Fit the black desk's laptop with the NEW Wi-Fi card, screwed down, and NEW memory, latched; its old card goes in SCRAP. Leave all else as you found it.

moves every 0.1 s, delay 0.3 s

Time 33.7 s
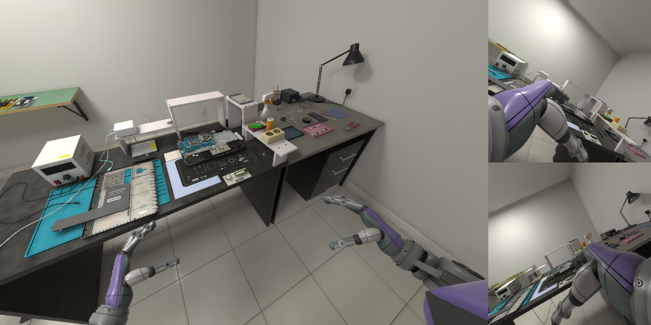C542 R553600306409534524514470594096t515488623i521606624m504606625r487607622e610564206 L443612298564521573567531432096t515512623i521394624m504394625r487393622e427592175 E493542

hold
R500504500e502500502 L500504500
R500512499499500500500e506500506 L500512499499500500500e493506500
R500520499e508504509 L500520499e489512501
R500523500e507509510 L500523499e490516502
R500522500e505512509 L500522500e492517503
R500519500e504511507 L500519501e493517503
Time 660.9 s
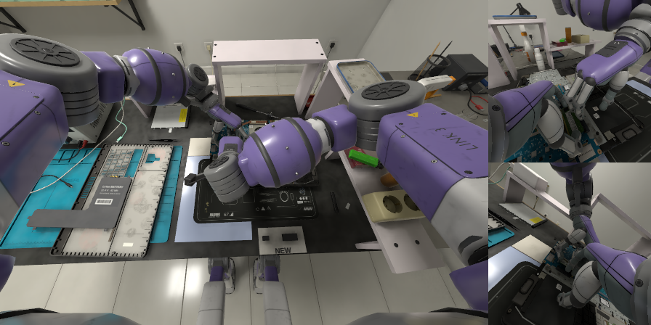C563 R484617315498598517502483598047t517514624i523576625m506576625r490540566e555555302 L484619328497587451401503510035t519488613i516419613m507456568r490459561e428541306 E500563

R501509503500500499500t500487500i501509500m501513501 L499502504
R501510505499500499500i501510500m501513501 L499502505
R501510506499500499500t499488500m501513501 L499502505500500500500
R501510507499501499500i501510501m501514501
R501510507i501511501
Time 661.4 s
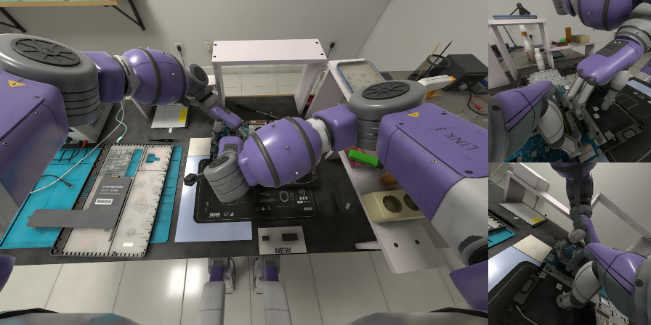C563 R483617315498599516502484599051t517512624i523578625m506577625r490540566e555555302 L484619328497587451401503510035t519488613i516419613m507456568r490459561e428541306 E500563

Rt498490500i502512500m501515501 Lt496494499i500506499
Rt498491500i502513500m501516501 Lt497493499i501507499
Ri502514500
Rt498492500i502514500m501517502 Lt497491498i501508498m500500499r500500499
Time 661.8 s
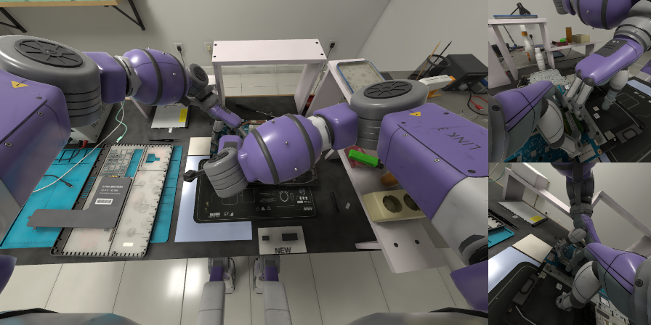C563 R483617316498599514503486599052t516510625i523577625m506578625r490540566e555555303 L484619329497587451401503510035t519488613i515419613m507456568r490459561e429542306 E500563

Ri502515500
Rt497492499m501518501 Lt497490498i501510498m500500498r500500498
Ri503515499m501518501
Ri503516499m501518501
Rt496491500
hold
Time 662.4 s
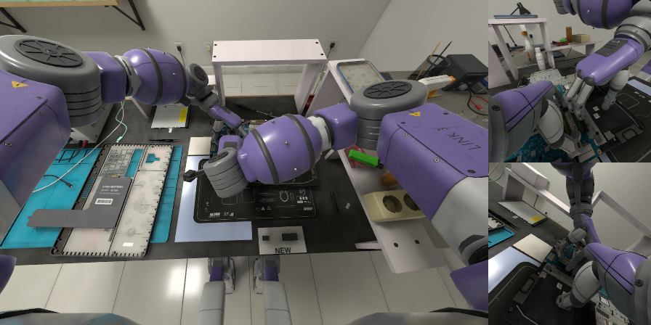C563 R483617316498599514503486599053t516512625i523579626m506579625r490540566e555555303 L484619329497587451400502510035t518487613i515419613m507456567r490459560e429542306 E500563

R502511506t495491500i503515499m501517501 L499502503
R502513506t495490500m501517501 L499502503499502499500
R503515505500501499500 L499502504
R504516505500502499500t495490500m501517501e498504498 Lt498489498i502511498m500500499r500499499
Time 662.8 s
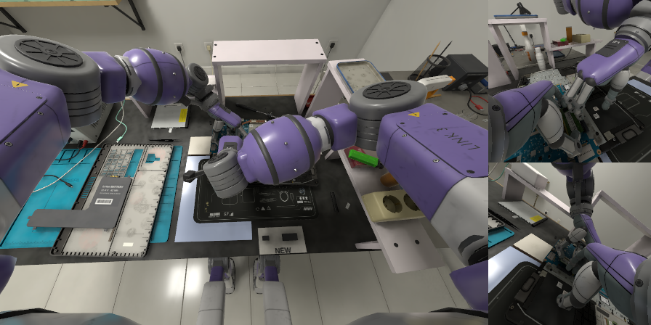C563 R483617316498599514503486599053t517513624i523581625m506581625r490540566e555555303 L484619329497587451400502510035t518487613i515419613m507456566r490459559e429542306 E500563

Rt495489500 L499502504500501500500
R503517506t495489500 Lt497487497i502513497m500500498
Rm501516502
Rt495488500 Lt497486497i502514497m500499498r500500499
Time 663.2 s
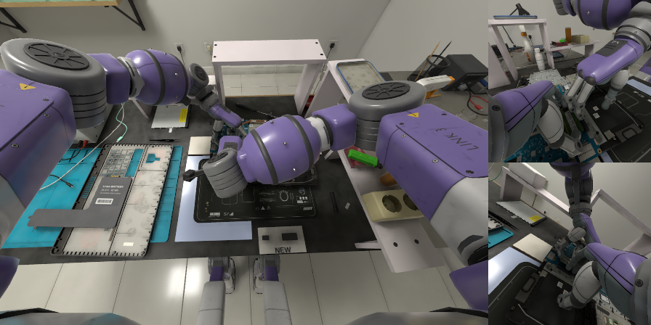C563 R483617316498599514505486599053t516514624i524581625m507582625r490540566e555555303 L484619330497587450401503511035t519487613i515419613m507456566r490458558e430543306 E500563

hold
Rt494488500m500516502
Rt494484500i502517499m500519501
R504516506i502518499m500520501 Lt497485497i502515497r500499499
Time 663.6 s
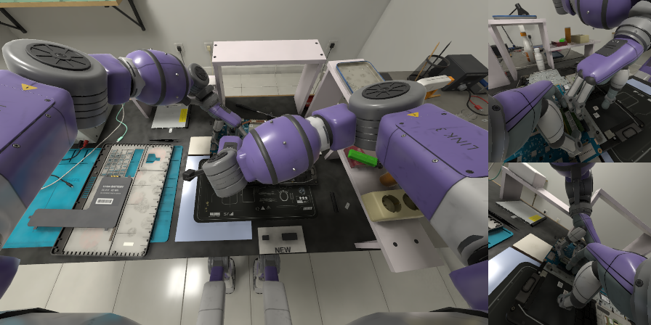C563 R483617316498599513505487599053t515514624i524581625m507582625r490540566e555555303 L484619330497587451401503512035t519487613i515419613m507455563r490458557e430543306 E500563

R504516507t494482499 L499502504
R505517507500500498500i502516498m500518500
Rt495482499 L499502502
Rt495481499
Rt495480498
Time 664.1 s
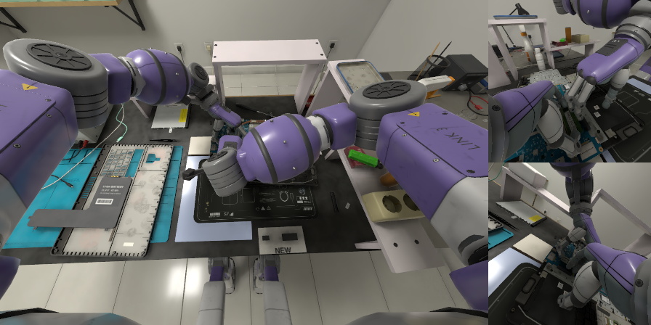C563 R483617316497599513505487599057t515513625i524585626m506584626r490540566e555555303 L484619330497587451401503512035t517487613i515419613m507455563r490457556e431543306 E500563

Ri502516498
Rt495479498m500519500
Rt496480498
hold
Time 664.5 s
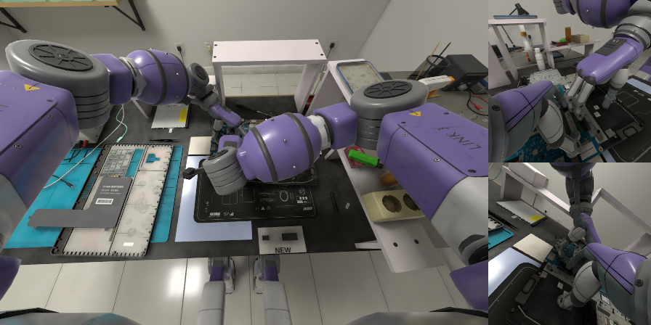C563 R483617316497599512505488599056t515513625i524584626m506584626r490540566e555555303 L484619330497587451401503512035t517487613i515419613m507455563r490457556e431543306 E500563

Rm500520499
Rt496480497
hold
Rt496481498i501516498
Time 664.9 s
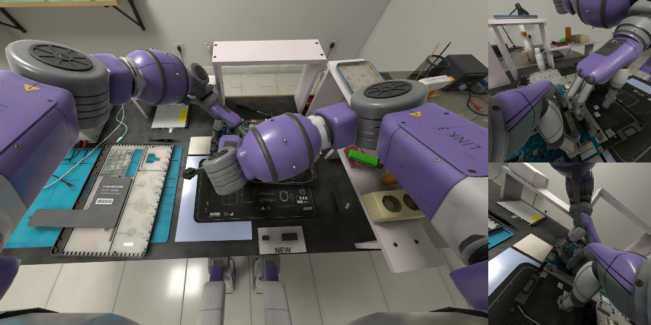C563 R483617316497599512504488599057t515512624i524584626m506583626r490540566e555555303 L484619330497587451401503512035t517487613i515419613m507455563r490457556e431543306 E500563

Rt497486499
Rt498490499 L500502502
Rt499493499
Rt500496499
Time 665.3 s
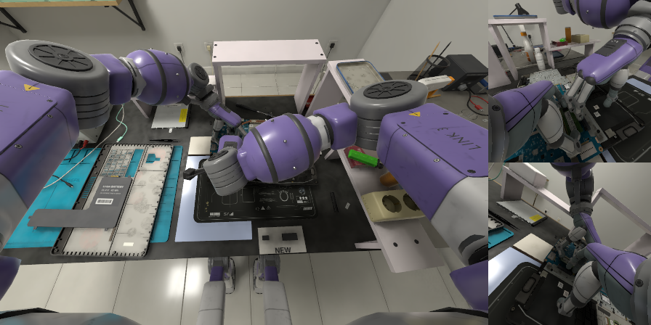C563 R483618316497599512504488599062t514507623i524585625m506584625r490540566e555555303 L484620330497587451401503512035t517487613i515419613m507455563r490457556e431543306 E500563

Ri501514498
R504515508501501498500m500518500
Rt500497501
Rt501498501i501513499m500518501
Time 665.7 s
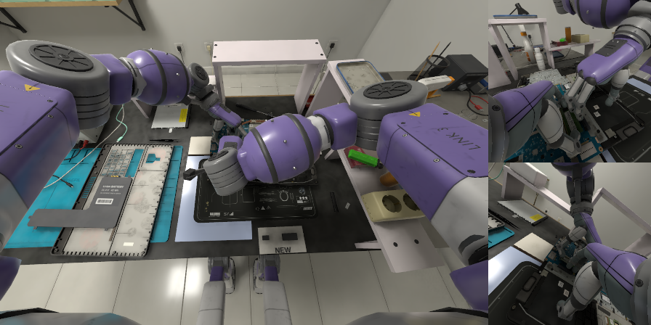C563 R483618316497599512504488599067t513504621i524586625m506585625r490540566e555555303 L484620330497587451401503512035t517487613i515419613m507455563r490457556e431543306 E500563

Rt501499501
R505514507t501498502i500506500m500511501
R504514505t501505503i500497500m500499501
R503514502t501506503i500495500m500496500
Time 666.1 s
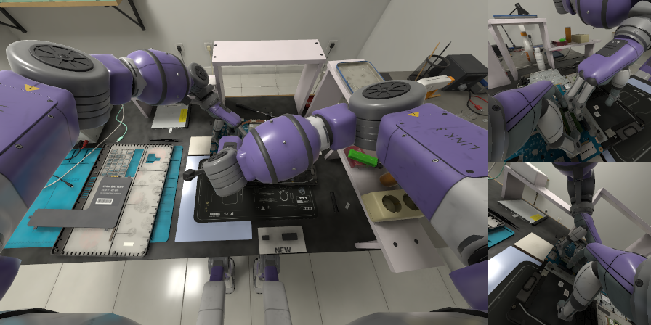C563 R483618316498599512504488599067t514504621i524586625m506585625r490540566e555555303 L484620331497587451401503512035t517487613i515419613m507455563r490457556e431543306 E500563

R503512499i500495500m500496500
R502508498t501506501
R500503499t501507501m500497500
R499499500t501512500i499495500m500496499r500500499
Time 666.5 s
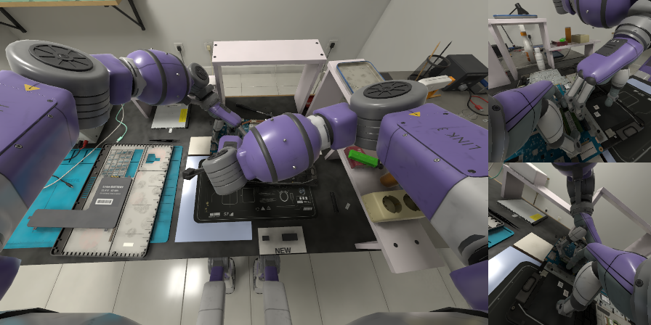C563 R483618315498599511504489599063t514505623i524583625m507584625r490540566e555555302 L484620330497587451401503512035t518487613i515419613m507455563r490457556e431543306 E500563

R499495500t501512500i499495500m500496499r500500498 L500501501
R499492500t500510500i499495500m500495500r500500497 L501501499
R500494500t499497501i500503501m500501501r500500501e498494503
Re498496502
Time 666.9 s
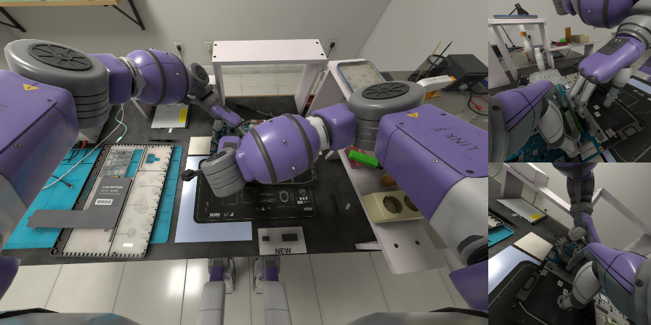C563 R483617315499599512505488599049t515515624i523578625m507580625r490540566e555555302 L484619330497587450401503512035t518487613i515419613m507455563r490457556e431543305 E500563

R500500500t500494500i501504500
hold
hold
hold
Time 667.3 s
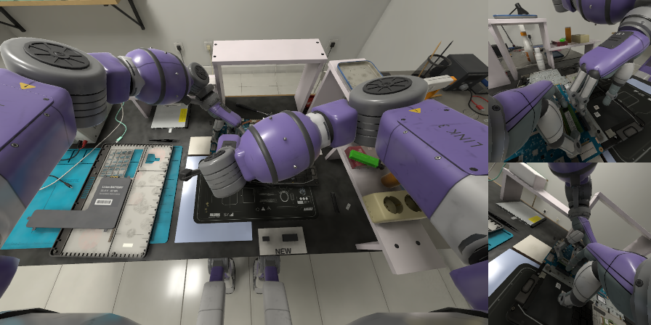C563 R483615314499599513505487599050t515515625i523580626m507579625r490540566e554554303 L484619330497587451401503512035t517487613i515419613m507455563r490457556e430542305 E500563

hold
hold
R500501499
hold
R500501500
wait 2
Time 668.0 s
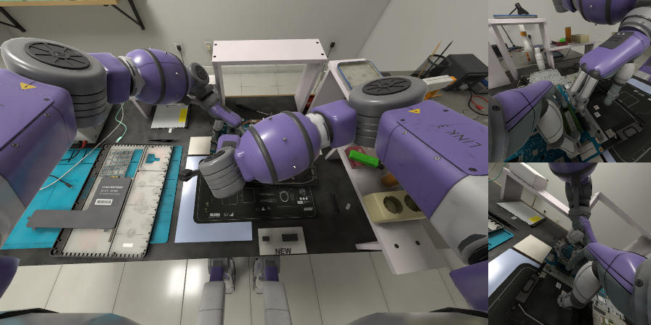C563 R483615314499599513505487599052t515513624i524580625m507580625r490540566e554554302 L484619330497587451401503512035t517487613i515419613m507455563r490457556e431542305 E500563

L500500500t499486498i502514497
L500500501t498492503i501508503m500501503r500502503
Lt498502507i500498507m500502508r500503507
Lt498506507i501494508m500500508r500501506
L499501500t497508505i500490506m500500506r500501506
L499502499t495510503i500489504m500500504r500501504
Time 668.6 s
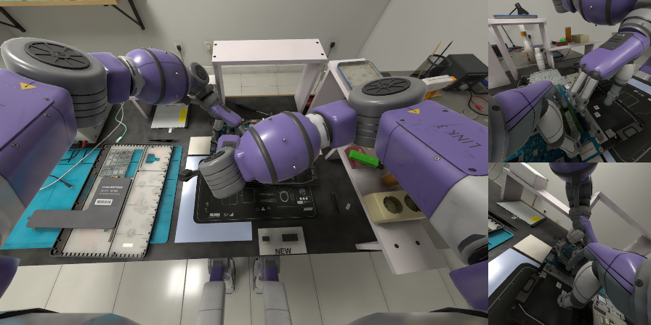C563 R483615314499599513505487599052t515513624i524580625m507580625r490540566e554554302 L484619330497587450401503512035t517487614i515420614m507455564r490457557e431542305 E500563

Lt493510501i500488502r500501503
Lt492511499i500486500
L499504498t493512498i500485499
Lt494512498i500484499
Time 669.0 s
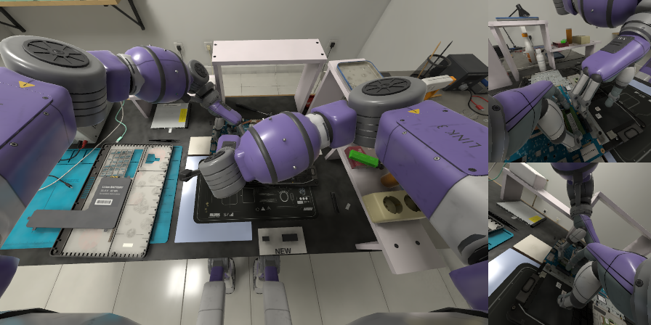C563 R483615314499599513505487599052t515513624i524580625m507580625r490540566e554554303 L484618330497587451401503511033t518486621i515419623m507456573r490460565e431542306 E500563

Lt494511498i501483499
Lt496513498i501482499
Lt494513498i501481498
Lt496505500i500481498
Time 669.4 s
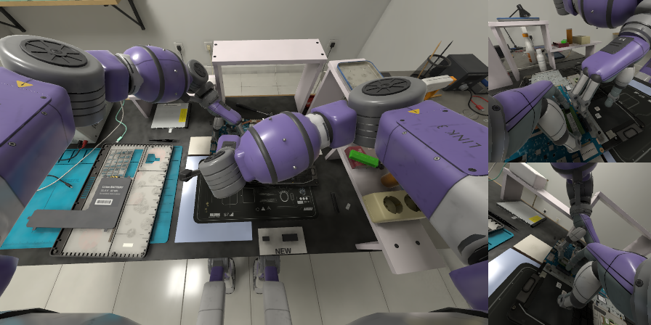C563 R483615314499599513505487599052t515513624i524580625m507580625r490540566e554554303 L484618330497587451401503511034t516486620i515418623m507457574r490460566e430542306 E500563

Lt502499503
Lt502497502i500481497
L503503498t500496501
L502501499i499481497
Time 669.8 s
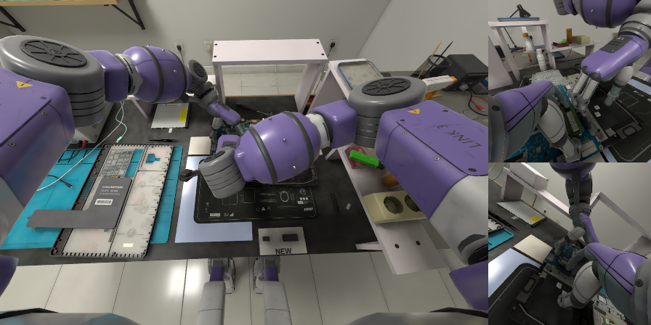C563 R483615314499599513505487599052t515513624i524580625m507580625r490540566e554554302 L484618331497587451401503511046t512497618i516415623m507457574r490460566e430542305 E500563

L501499500t498498499
L501496500i499484498
L502494500t500500499
L499491500t503502501i500508501
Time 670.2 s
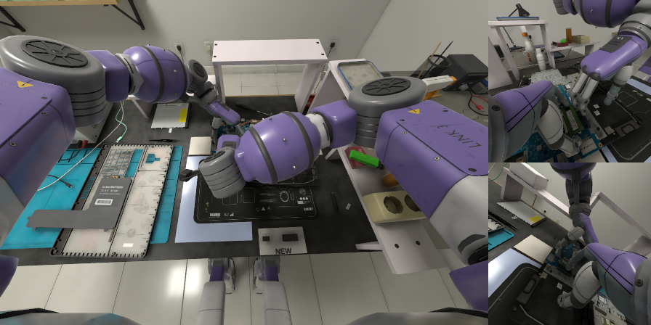C563 R483615314499599513505487599052t515513624i524580625m507580625r490540566e554554302 L483618331497587451401503512043t513492620i516411622m507457574r490460566e431542305 E500563

L495487499t503503502i500514502
L489481496t501503502i500513502
L482478493501500500500t499502501i500507501
L474480489506500500500
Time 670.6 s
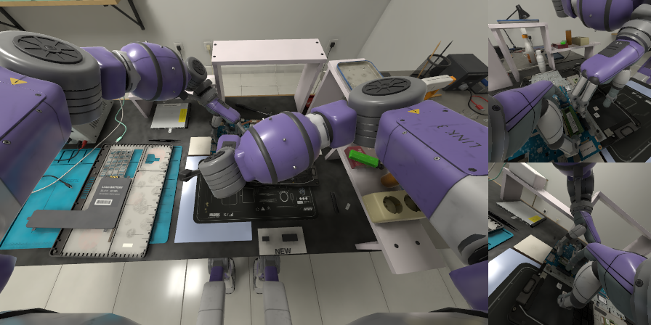C563 R483615314499599513505487599052t515513624i524580625m507580625r490540566e554554302 L483615331497587450401503512049t513492619i515398621m507457574r490460566e429540305 E500563

L467484486511500500500
Rm498501500 L461487482515501499500i503509500e449472474
L459487479516502499500i505518502e449472467
Rm494503500 L464489480513503499500i506528504e457483468
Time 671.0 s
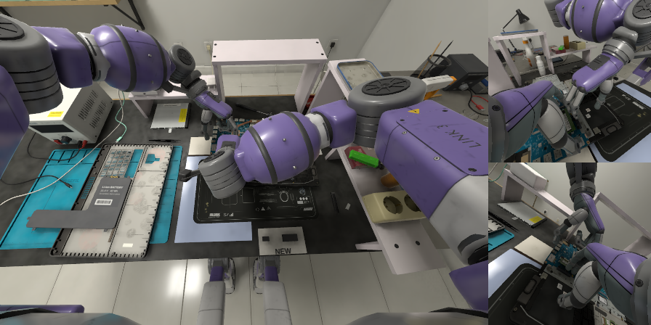C563 R482614314499599513504487599052t515513624i524580625m508579625r490540566e553554302 L476607328497589455401502512049t513495621i512404622m507457574r490460566e418532303 E500563

Rm491503500 L471493482509504498500i508539507e466495472
R500500500500500500500m489503501 L500500500500500500500t502500500i509549509
R501500502i498500500m486502501 L504501502498501500500t501501502i509557511
R505502504496504504500i498500500 Li507552504
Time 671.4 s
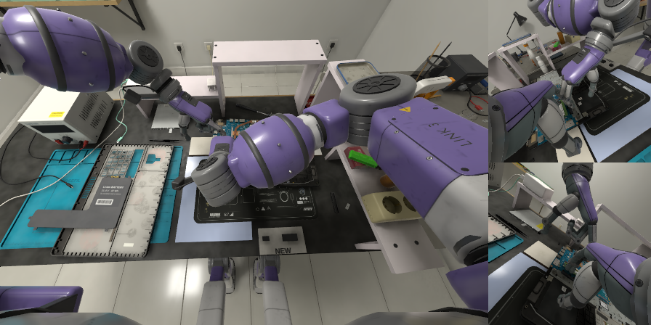C563 R479612312499598518497482598051t515513624i526580625m514579625r490540566e550553303 L463604325496597476400498507061t513495621i509381613m507457574r490460566e400521293 E500563

Rm497501500 Li502510501
Rm503500500 Li498484502
Rm504499500 L500500501t501500500i497477502
R501500502498501501500 L498499501i497483500
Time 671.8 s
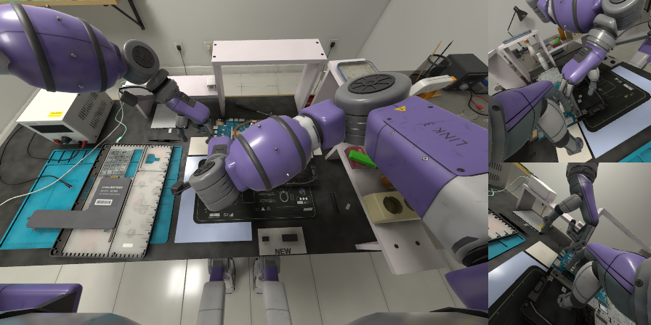C563 R478612312501598520495480598052t515513624i524580625m502581625r490540566e549553303 L462603324494597477400495505036t514496623i518432623m507457574r490460566e398520291 E500563

R503499504496502501500 L494497499
R506499508493502500500m501500500 L488495498
R510499512491503500500 L482493498
R510500512490503501500 L482493498
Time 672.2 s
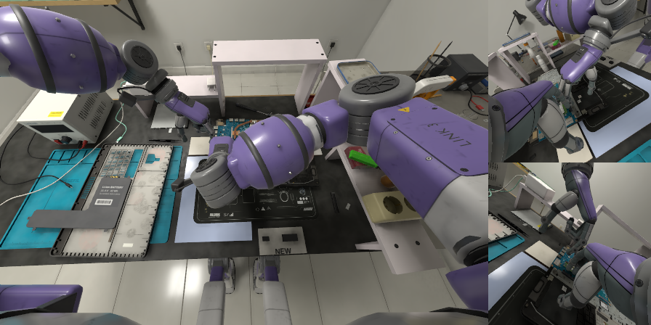C563 R479612312499598517497483598052t515513624i523580625m506580625r490540566e550553303 L462603324495597478400497507045t515496623i516414624m507457574r490460566e398521291 E500563

R508501511492503501500e512493500 L486495498e490503491
R505504509495502501500 L493497499
R502507506 L497499500
R501508503
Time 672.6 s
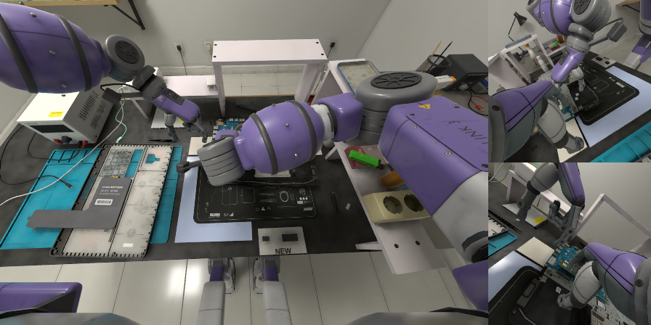C563 R482612316499600505501495600052t515513624i523580625m506580625r490540566e556552303 L456601323495597478400497507047t515496623i515411624m507457574r490460566e394520288 E500563

R501507501
R500506500
R500506500
R500506499
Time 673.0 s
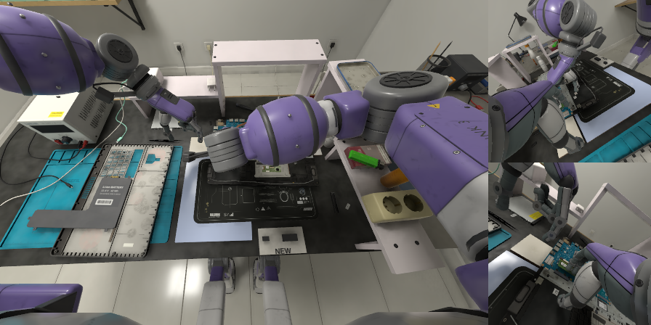C563 R484615318498600500503500600052t515513624i523580625m507580625r490540566e558551303 L453600323495597478400497507047t515496623i515411624m507457574r490460566e392521286 E500563

R500507499
R500506499
R500505499
L500500500
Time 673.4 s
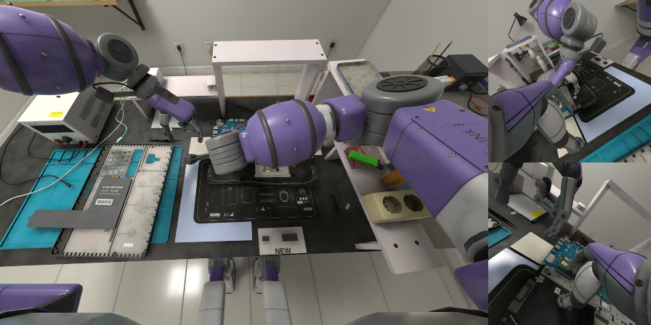C563 R484617318498600501503499600052t515513624i523580625m507580625r490540566e558553302 L453600323495597478400497507047t515496623i515411624m507457574r490460566e393521286 E500563

R500505499499500499500m500501501
Ri501501500
hold
hold
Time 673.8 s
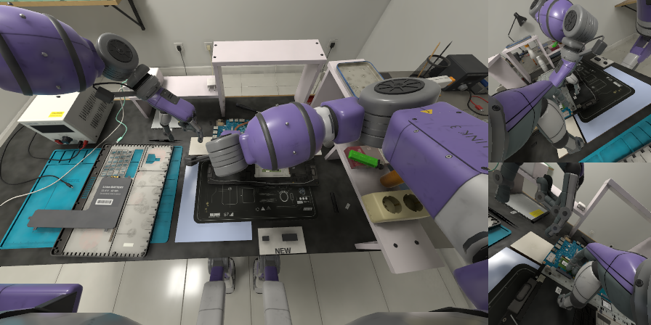C563 R484618319498600502503498600052t515513624i523580625m506580625r490540566e558554302 L453600323495597478400497507047t515496623i515411624m507457574r490460566e393521287 E500563

R501502499
R501499499m500502501
R501494500
R502487501m499501501e503490503
R508479503502499500500m500499500e509485504
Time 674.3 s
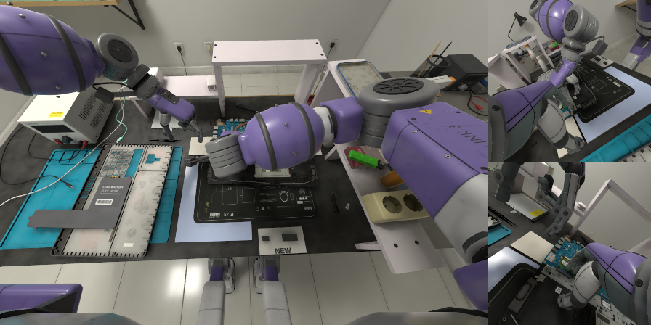C563 R484618318499600502503498600052t515513624i524580625m507580625r490540566e557554302 L453600323495597478400497507047t515496623i515411624m507457574r490460566e393521286 E500563

R515474505506498500500e518483502
R522469508508497501500e525480499
R526466509509497501500e530477497
R528465510510496500500
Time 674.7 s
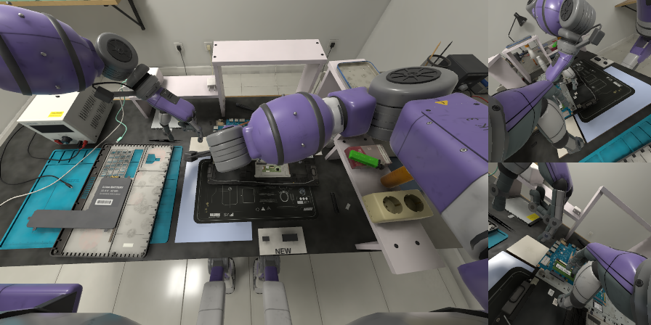C563 R487611319499600504502496600053t515513624i524580625m506581626r490540566e559550303 L454600323495597478400497507047t515496623i515411624m507457574r490460566e393521286 E500563

R527466509510497500500
R521473507508498500500
R515482505505498500500
R508491503
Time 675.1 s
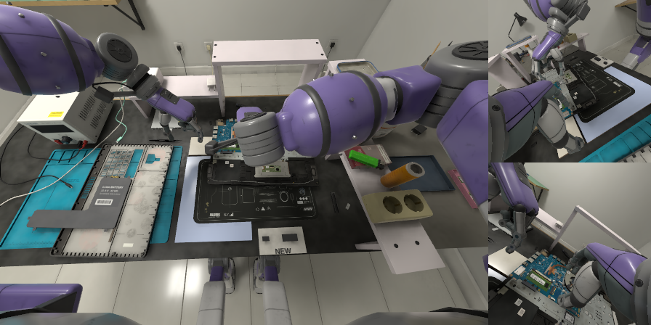C563 R498596324498598518497482598052t515513624i524580625m506580626r490540566e572540301 L453600323495597478400497507047t515496623i515411624m507457574r490460566e392521286 E500563

R502497501501500500500
hold
hold
hold
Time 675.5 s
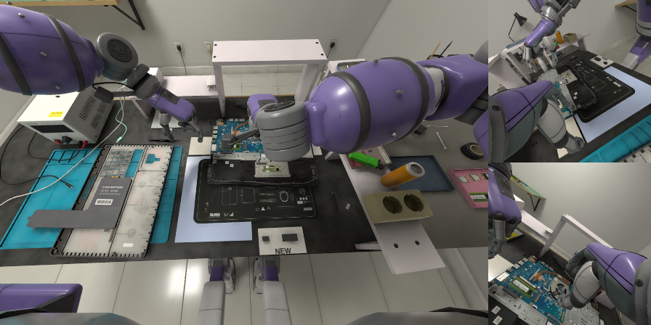C563 R503589326497597524494475597052t515513624i524580625m506580626r490540566e581536298 L453600323495597478400497507047t515496623i515411624m507457574r490460566e392521286 E500563

B499500500
B493500500
R500500500 B481500499
B467500499
B454500499
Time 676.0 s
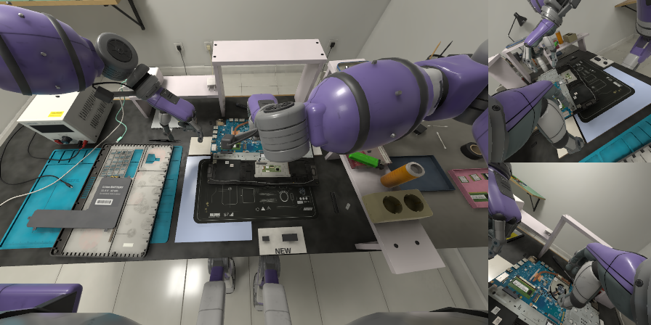C563 R503589326497597525495475597052t515513624i524580625m506580626r490540566e580536298 L453600323495597477400497507047t515496623i515411624m507457574r490460566e392521286 E500563

B446501498
B441501498
B440500498
B440500498
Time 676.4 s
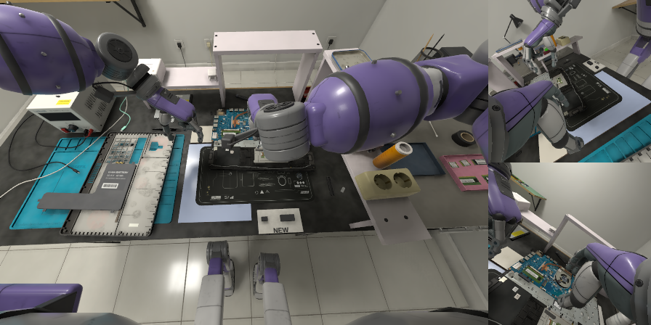C563 R503589326497597525495475597052t515513624i524580625m506580626r490540566e580536301 L453600323495597477400497507047t515496623i515411624m507457574r490460566e392521289 E500563

B446500498
B454500499
B466500499
B478501499
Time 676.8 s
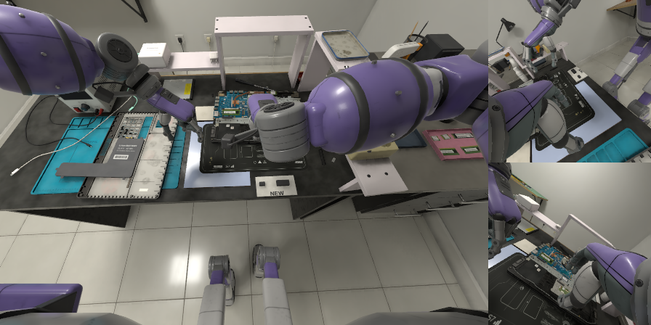C563 R503589326497597525495475597052t515513624i524580625m506580626r490540566e580536302 L453600323495597478400497507047t515496623i515411624m507457574r490460566e392521290 E500563

B491501500
hold
hold
hold
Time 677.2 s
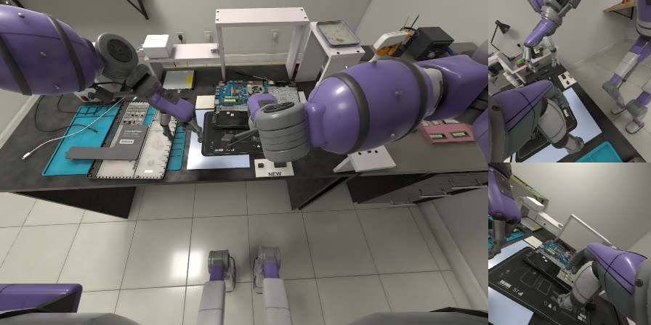C563 R503589326497597525495475597052t515513624i524580625m506580626r490540566e580536300 L453600323495597478400497507047t515496623i515411624m507457574r490460566e392521287 E500563

hold
hold
hold
hold
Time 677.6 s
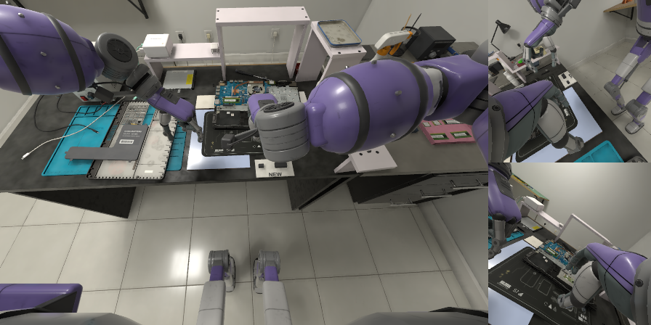C563 R503589326497597525495475597052t515513624i524580625m506580626r490540566e580536298 L453600323495597478400497507047t515496623i515411624m507457574r490460566e392521286 E500563

hold
hold
hold
hold
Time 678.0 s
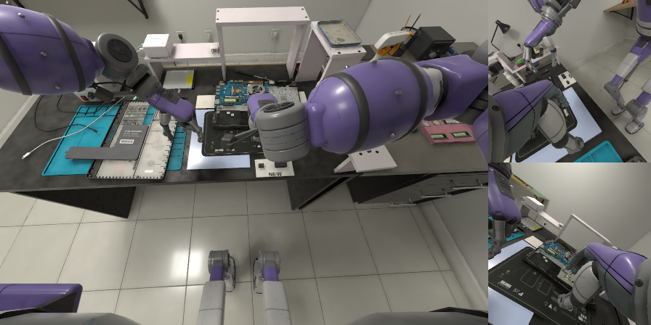C563 R503589326497597525495475597052t515513624i524580625m506580626r490540566e581536298 L453600323495597478400497507047t515496623i515411624m507457574r490460566e392521286 E500563

hold
hold
hold
hold
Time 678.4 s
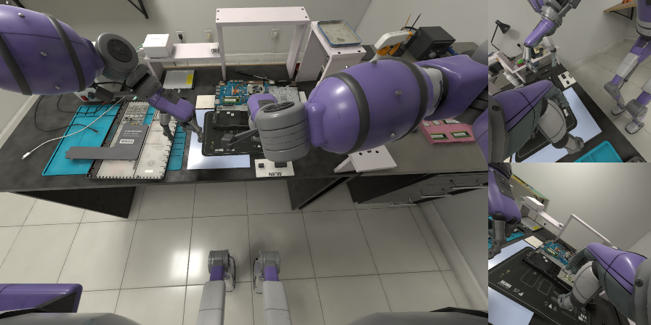C563 R503589326497597525495475597052t515513624i524580625m506580626r490540566e581536298 L453600323495597478400497507047t515496623i515411624m507457574r490460566e392521286 E500563

done
